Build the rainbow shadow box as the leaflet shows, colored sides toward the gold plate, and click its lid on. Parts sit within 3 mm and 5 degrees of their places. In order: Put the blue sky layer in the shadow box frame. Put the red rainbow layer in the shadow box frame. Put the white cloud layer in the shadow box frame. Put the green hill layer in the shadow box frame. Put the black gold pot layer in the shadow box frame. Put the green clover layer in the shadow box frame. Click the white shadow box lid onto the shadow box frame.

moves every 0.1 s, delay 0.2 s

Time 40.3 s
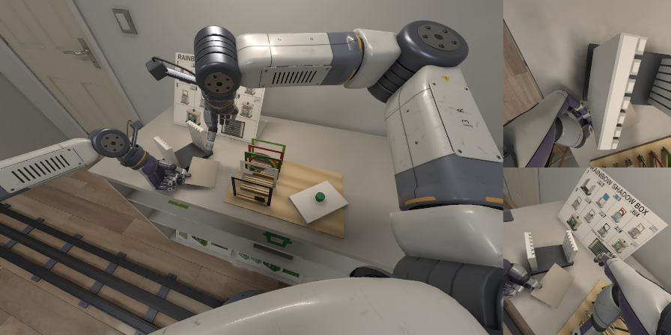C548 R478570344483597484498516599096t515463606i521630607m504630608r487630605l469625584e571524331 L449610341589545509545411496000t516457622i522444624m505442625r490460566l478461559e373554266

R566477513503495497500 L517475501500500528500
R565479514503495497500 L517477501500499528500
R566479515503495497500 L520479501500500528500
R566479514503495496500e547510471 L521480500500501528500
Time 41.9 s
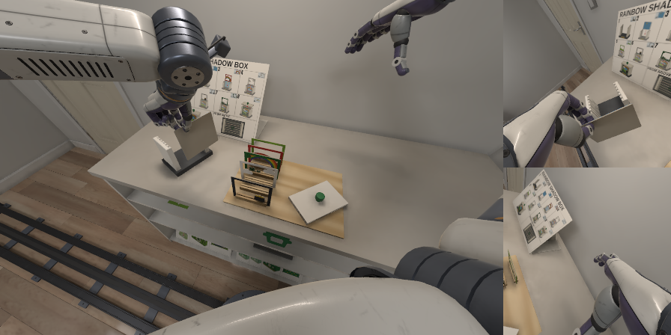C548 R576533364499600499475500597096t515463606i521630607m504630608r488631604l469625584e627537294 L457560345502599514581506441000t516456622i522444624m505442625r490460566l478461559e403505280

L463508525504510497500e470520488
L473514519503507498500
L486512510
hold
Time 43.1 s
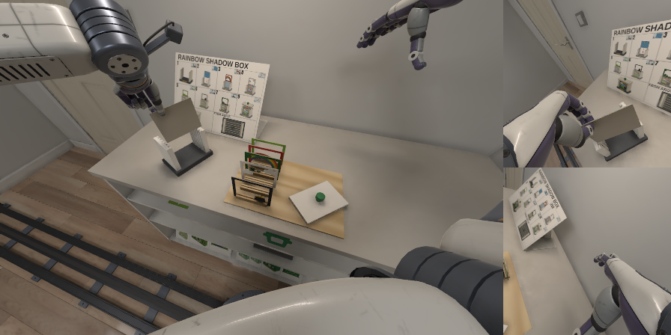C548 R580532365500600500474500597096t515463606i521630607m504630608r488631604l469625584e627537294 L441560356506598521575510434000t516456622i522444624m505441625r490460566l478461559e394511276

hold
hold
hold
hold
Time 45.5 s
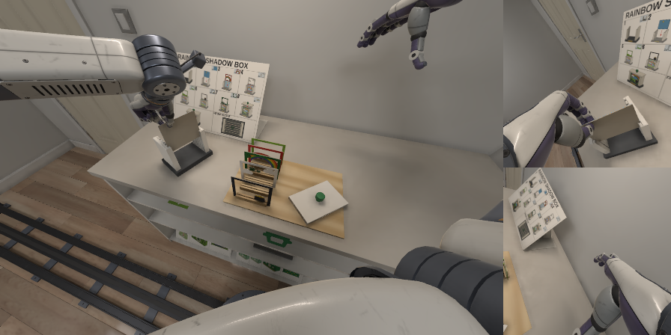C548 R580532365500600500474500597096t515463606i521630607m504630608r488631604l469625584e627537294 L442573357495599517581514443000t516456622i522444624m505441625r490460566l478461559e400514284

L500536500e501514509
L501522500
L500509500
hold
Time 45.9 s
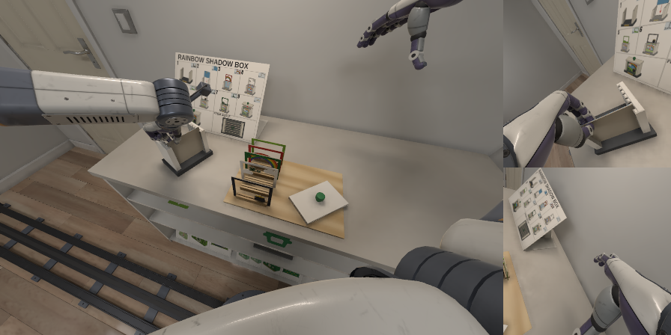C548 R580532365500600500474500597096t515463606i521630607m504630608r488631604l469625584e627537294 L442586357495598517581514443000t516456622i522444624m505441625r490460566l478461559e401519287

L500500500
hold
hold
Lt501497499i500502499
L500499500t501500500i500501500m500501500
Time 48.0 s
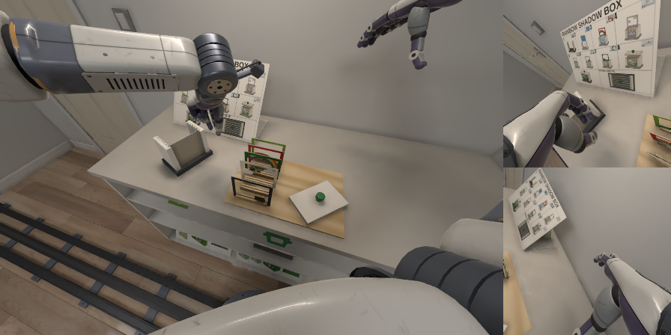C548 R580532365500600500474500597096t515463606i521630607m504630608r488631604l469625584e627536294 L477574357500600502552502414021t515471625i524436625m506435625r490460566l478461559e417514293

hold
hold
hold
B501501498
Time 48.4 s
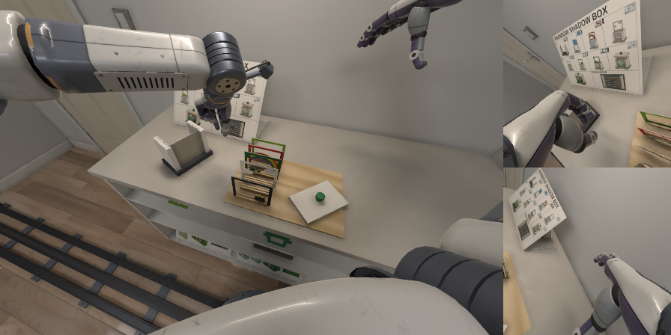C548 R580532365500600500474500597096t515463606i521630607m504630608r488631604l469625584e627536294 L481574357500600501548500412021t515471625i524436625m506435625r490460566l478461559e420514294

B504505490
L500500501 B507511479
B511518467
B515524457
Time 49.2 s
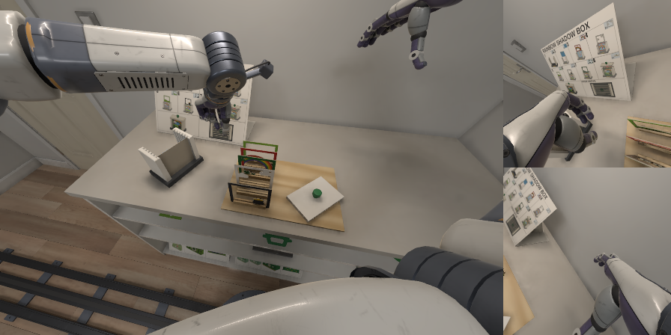C548 R580532365500600500474500597096t515463606i521630607m504630608r488631604l469625584e628537296 L481574357500600501548500412021t515471625i524436625m506435625r490460566l478461559e420514292

B519551421
B517554418
B513554418
B510555418
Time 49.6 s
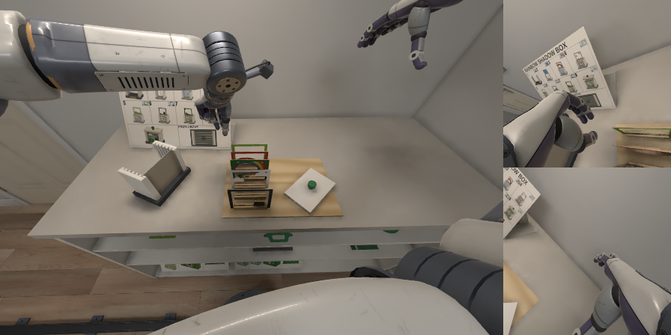C548 R580532365500600500474500597096t515463606i521630607m504630608r488631604l469625584e628537297 L481574357500600500548500412021t515471625i524436625m506435625r490460566l478461559e421514292

L501500499500500500500 B507554419
B503551424
B500547429
B498542437
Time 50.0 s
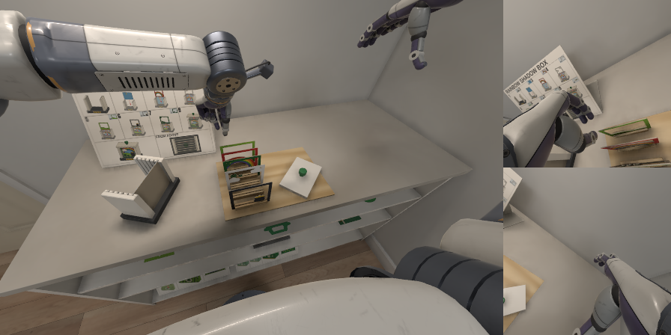C548 R580532365500600500474500597096t515463606i521630607m504630608r488631604l469625584e628537298 L481574357500600500548500412021t515471625i524436625m506435625r490460566l478461559e421514293

B497535446
B496529454
B496522465
B497515476
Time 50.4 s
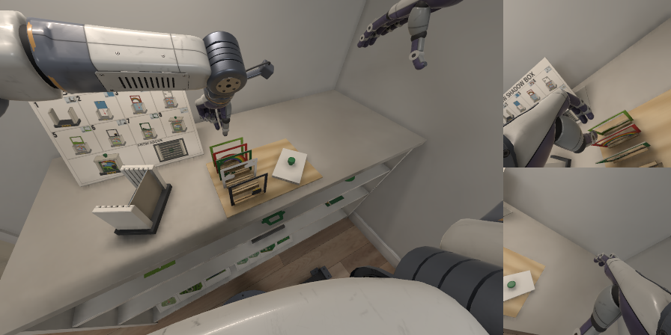C548 R580532365500600501474499597096t515463606i521630607m504630608r488631604l469625584e628537296 L481574357500600500548500412021t515471625i524436625m506435625r490460566l478461559e421514294

B498507488
hold
hold
hold
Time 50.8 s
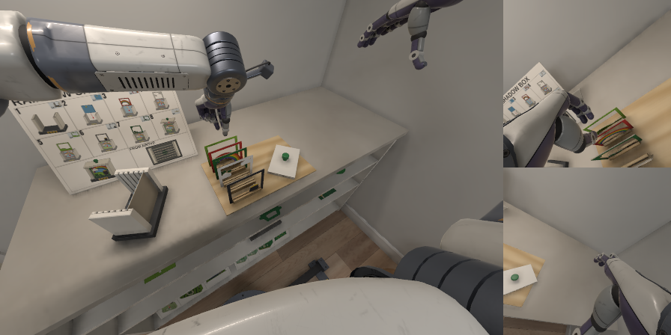C548 R580532365500600500474500597096t515463606i521630607m504630608r488631604l469625584e628537294 L481574357500600500548500412021t515471625i524436625m506435625r490460566l478461559e420514295

L499500500
hold
hold
hold
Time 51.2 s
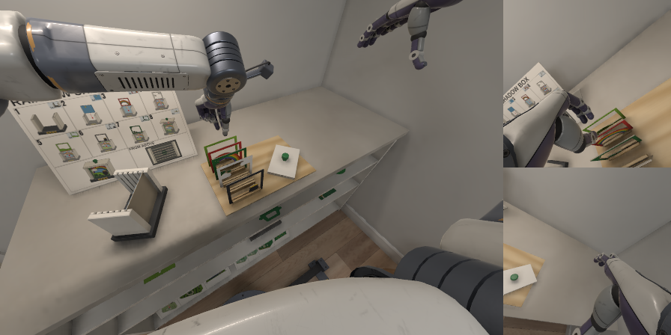C548 R580532365500600500474500597096t515463606i521630607m504630608r488631604l469625584e627537294 L481574357500600500548500412021t515471625i524436625m506435625r490460566l478461559e420514295

L500502500
L500509500
L500518500
L500524500
L500524500
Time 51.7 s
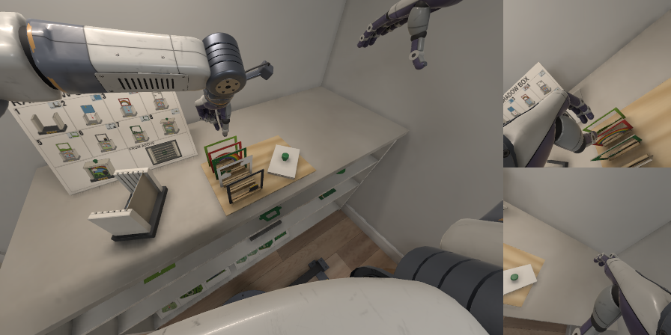C548 R580532365500600500474500597096t515463606i521630607m504630608r488631604l469625584e627537294 L481575357500600500548500412021t515471625i524436625m506435625r490460566l478461559e420515295

L500516500
hold
L500500500500499500500
hold
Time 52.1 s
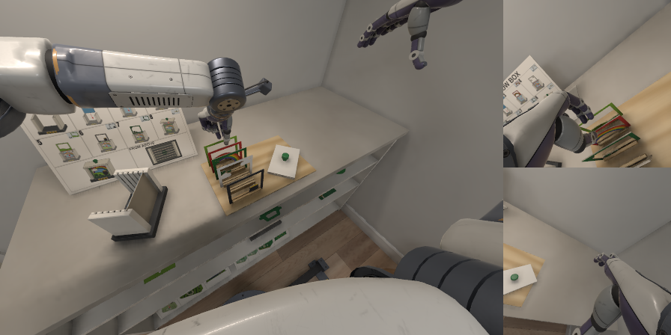C548 R580532365500600500474500597096t515463606i521630607m504630608r488631604l469625584e627537294 L481583357500600500548500412021t515471625i524436625m506435625r490460566l478461559e420519297

hold
L500510501t500494500i500504500m500505500
L500520500
L500524500t500494500i500504500m500505500e501509504
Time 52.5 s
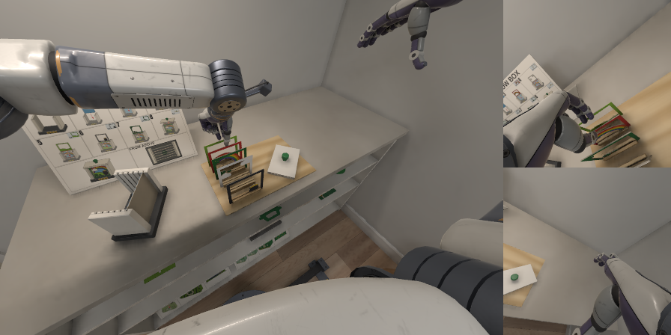C548 R580532365500600500474500597096t515463606i521630607m504630608r488631604l469625584e627537294 L481583357500600500549500413021t515471625i524436625m506435625r490460566l478461559e420519297

L500518500t500498499i499500500m500501499e501506503
L499510500t500494498i499502499m500503499r500500499l501499499e501502501
Lt500499500i500503500m500502500r499500500l501499500
Lt500497499i500501500m500502500
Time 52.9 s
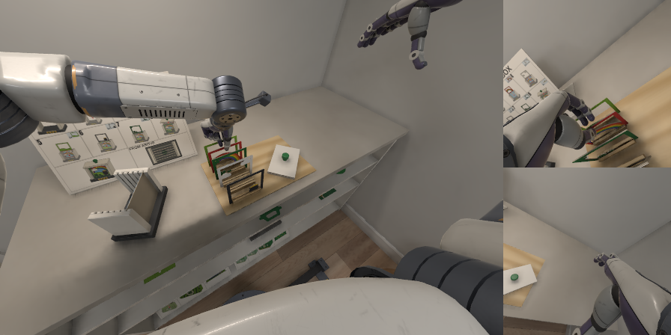C548 R580532365500600500474500597096t515463606i521630607m504630608r488631604l469625584e627536294 L481590357500600500549500413010t515465625i524440625m506440625r490460566l478461559e420522298

Lt500495499i500502500m500502499r500499498l500500499
Lt500502500i500499500m500499500r500500501l500500501
Lt502490496i498505498m499505497
Lt502490496i498505498
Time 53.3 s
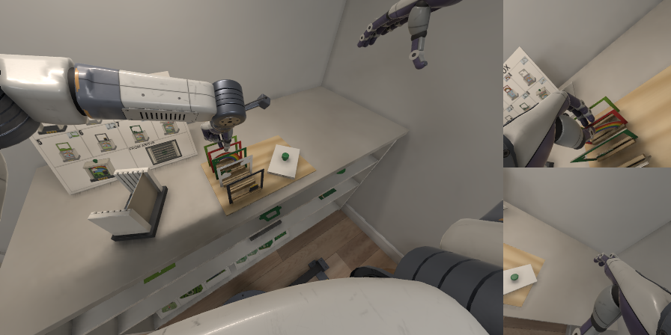C548 R580532365500600500474500597096t515463606i521630607m504630608r488631604l469625584e627536294 L480591357500600500549500413003t515460623i523442625m506443624r490460565l479461559e420522298

Lt502491497
Lt501492497i499505498m499505497
Li499505498
hold
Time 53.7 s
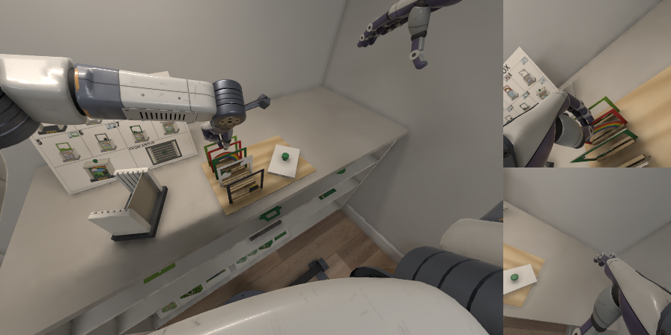C548 R580532365500600500474500597096t515463606i521630607m504630608r488631604l469625584e627536294 L480591357500600500549500413000t516457622i522444624m505444623r490460567l479461560e420522298

Lm500504498
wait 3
L500488500
L500474500
L500454500
L500441500e500474488
L499432499500501500500e500470484
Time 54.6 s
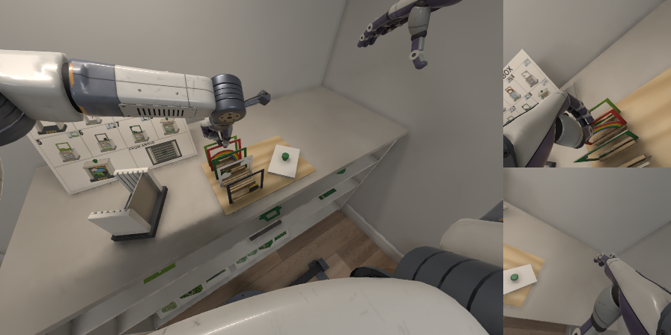C548 R580532365500600500474500597096t515463606i521630607m504630608r488631604l469625584e627536294 L480587357500600500549500413000t516457622i521444624m504445623r490460567l479461560e420520297

L496432496499505500500e495472482
L485445486499517500500e472482476
L473462477500530501500e448494469
L463482470501539501500e432508464
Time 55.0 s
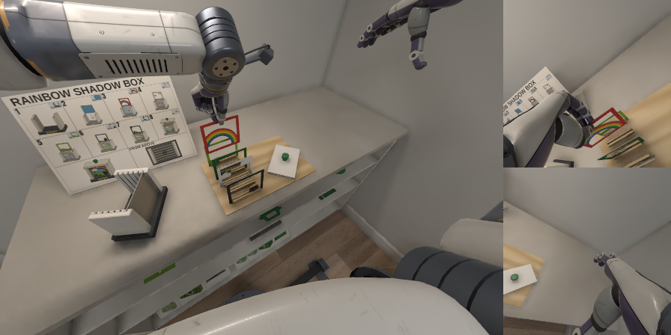C548 R580532365500600500474500597096t515463606i521630607m504630608r488631604l469625584e627537294 L480564356500600500547500412000t516457622i521444624m504445623r490460567l479461560e419510292

L460493467501542501500
L461499467501542501500
L462501467501542501500
L462501468500542500500
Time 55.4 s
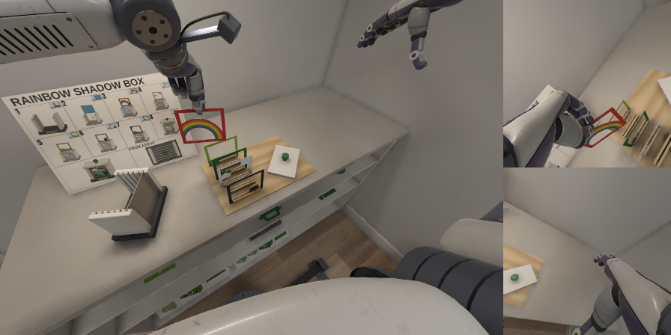C548 R580532365500600500474500597096t515463606i521630607m504630608r488631604l469625584e628537294 L466554345498600501497501400000t516457622i521444624m504445623r490460567l479461560e391515276

L461500467500543500500
L461500467501543500500e465533460
L461501467501543500500
L461501468501543500500
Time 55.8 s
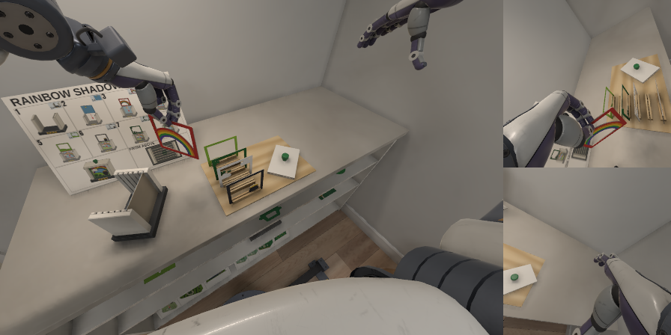C548 R580532365500600500474500597096t515463606i521630607m504630608r488631604l469625584e627537294 L454554334499600503451502413000t516457622i521444624m504445623r490460567l479461560e377525264

L461500468500542499500
L461502468500543499500
L463504469500541499500
L470510474500534500500e495513490
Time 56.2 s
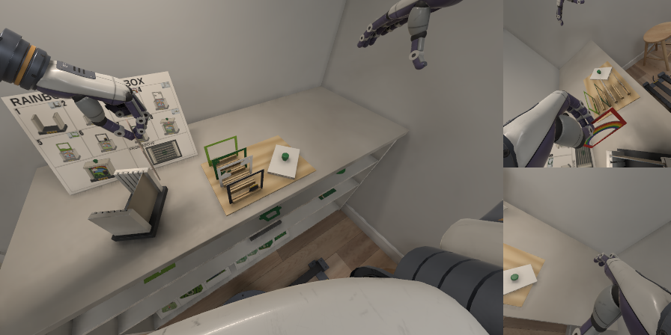C548 R580532365500600500474500597096t515463606i521630607m504630608r488631604l469625584e627537294 L439554322501600506413504451000t516457622i521444624m504445623r490460567l479461560e367536252

L479514482499524500500e497507493
L488513490498514500500e498506496
Le500502501
hold
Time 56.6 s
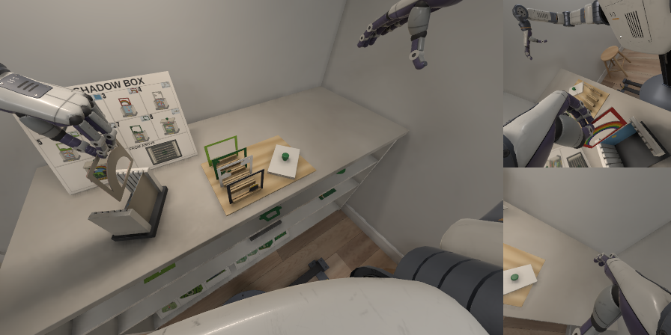C548 R580532365500600500474500597096t515463606i521630607m504630608r488631604l469625584e627536294 L426557311504600506400505497000t516457622i521444624m504445623r490460567l479461560e365543246

hold
hold
L500502500500499499500
L500504501500499498500
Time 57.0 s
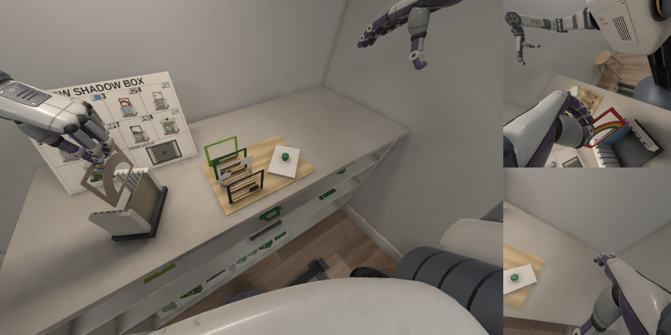C548 R580532365500600500474500597096t515463606i521630607m504630608r488631604l469625584e627537294 L426558311505600505400505499000t516457622i521444624m504445623r490460567l479461560e365543246

L500506500500499498500
L500506500
L500507500
L500508500
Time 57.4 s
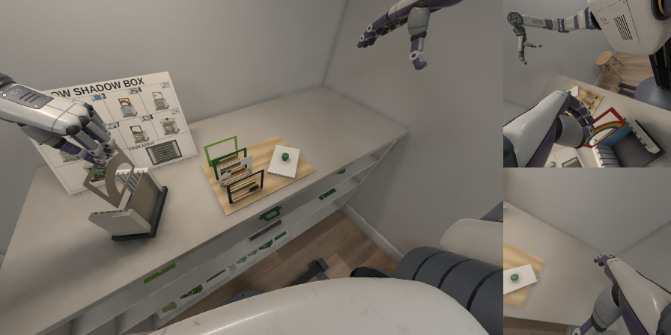C548 R580532365500600500474500597096t515463606i521630607m504630608r488631604l469625584e627537294 L426560311507600505400507498000t516457622i521444624m504445623r490460567l479461560e364544245

L500508498
L500507497
L500506499498500500500
L500506503496500499500
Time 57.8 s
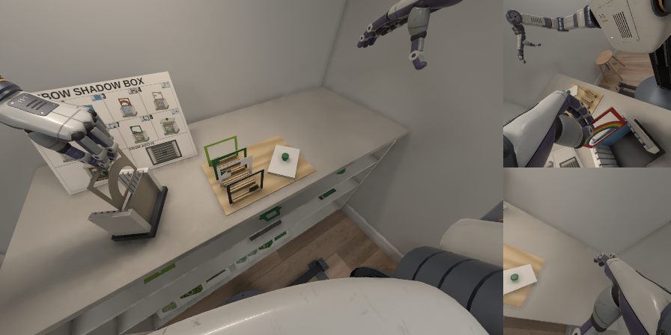C548 R580532365500600500474500597096t515463606i521630607m504630608r488631604l469625584e627537294 L426562311507600505400507498000t516457622i521444624m504445623r490460567l479461560e364545245

L500505504
hold
hold
hold
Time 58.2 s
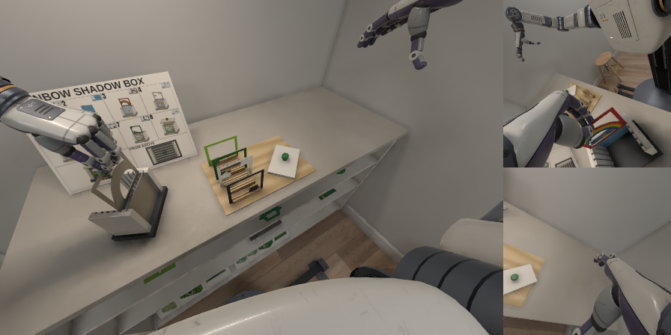C548 R580532365500600500474500597096t515463606i521630607m504630608r488631604l469625584e627537294 L426565311508600501400508498000t516457622i521444624m504445623r490460567l479461560e364546246

L499506502497500500500
L499514505495500500500
L499527505
L499535503
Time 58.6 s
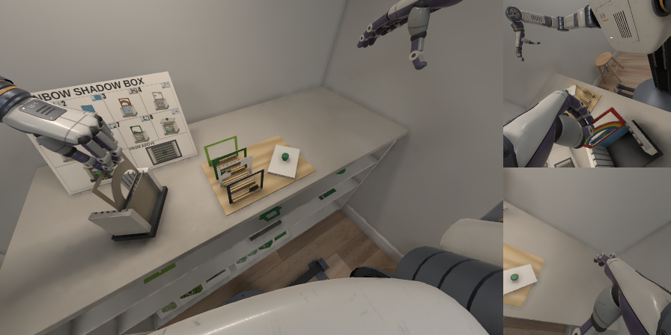C548 R580532365500600500474500597096t515463606i521630607m504630608r488631604l469625584e627537294 L426565311508600500400508498000t516457622i521444624m504445623r490460567l479461560e364546246

L500540500
L500538499e498510493
L500529499
L500519500
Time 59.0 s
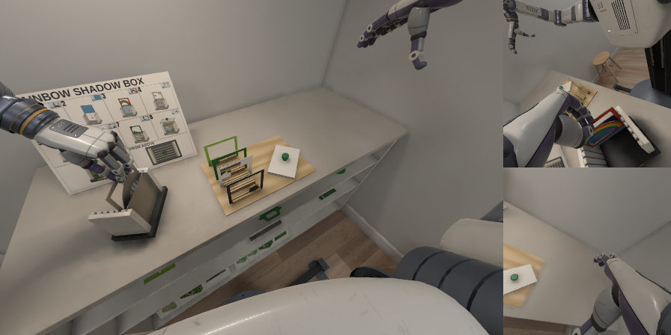C548 R580532365500600500474500597096t515463606i521630607m504630608r488631604l469625584e627537294 L426577312508600497400507497000t516457622i521444624m504445623r490460567l479461560e364550246

hold
L500503500
hold
hold
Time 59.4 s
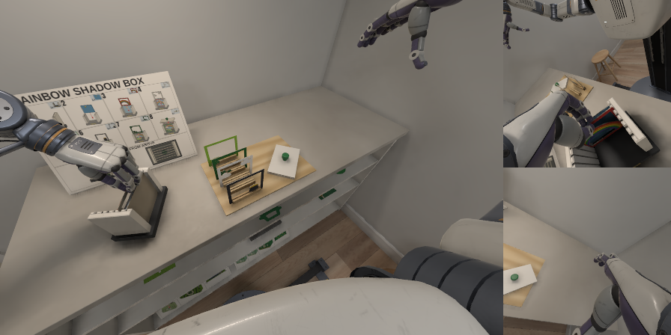C548 R580532365500600500474500597096t515463606i521630607m504630608r488631604l469625584e627536294 L426585312508600497400508497000t516457622i521444624m504445623r490460567l479461560e364552245

L499498500t501496498i500502499m500502499
L499496500t500499500i500501500m500501500
L499492500t500502500i500498500m500498500
L499489500t500504500i500496500m500496500
L503481502500496500500t500504500m500496500
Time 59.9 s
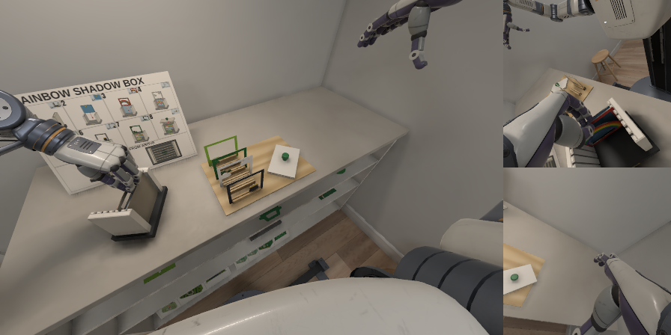C548 R580532365500600500474500597096t515463606i521630607m504630608r488631604l469625584e627536294 L425585312508600497400508497000t516458622i521443624m504444623r490460567l479461560e364552245

L510475505500490500500
L524477510500479500500t500506501i501499501m500498501
L536485516500468501500t500507502i501497501m501497502e502486504
L544493519500460502500t500507502i502497501m502496502
